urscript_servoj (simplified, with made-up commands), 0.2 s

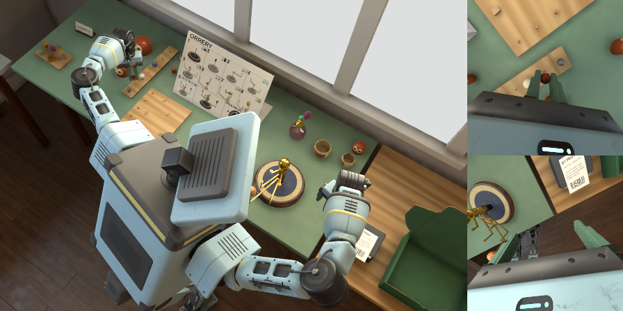R joints -3 133 31 106 127 -79 33, 447 -339 301, -1 0 -100, 0 -100 0, 110. L joints 77 87 -67 61 -78 89 -149, 333 702 70, -11 -20 -97, -85 52 -1, 18. Torso joints 436. Base. Camera -150 -503 1635, 32 35 -88, 76 -65 2
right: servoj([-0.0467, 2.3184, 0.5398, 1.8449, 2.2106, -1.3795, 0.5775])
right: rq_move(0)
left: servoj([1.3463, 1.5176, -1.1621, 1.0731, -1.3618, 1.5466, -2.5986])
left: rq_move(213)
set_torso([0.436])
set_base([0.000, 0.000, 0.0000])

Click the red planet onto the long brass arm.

left: servoj([1.3503, 1.5223, -1.1581, 1.0804, -1.3639, 1.5536, -2.5945])
left: rq_move(255)
